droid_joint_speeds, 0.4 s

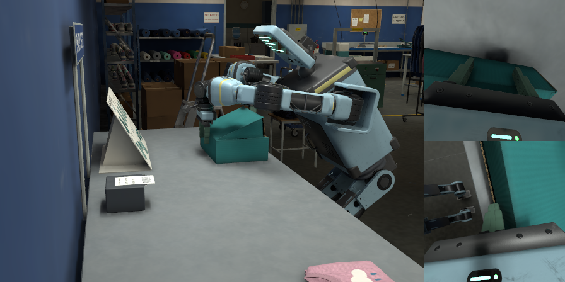R joints 138 39 -85 134 99 -71 6, 366 -50 121, 11 38 -92, 99 1 12, 0. L joints 133 8 -95 68 -78 86 60, 594 4 69, 1 -7 -100, 2 -100 7, 80. Torso joints 307. Base. Camera 965 1810 515, -21 -95 -24, -98 22 0

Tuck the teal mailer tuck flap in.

[-0.03, 0.00, -0.03, 0.02, -0.06, 0.02, 0.02, 1.00, 0.00, 0.00, 0.00, 0.00, 0.00, 0.00, 0.00, 0.27, 0.000, 0.000, 0.000, 0.000]
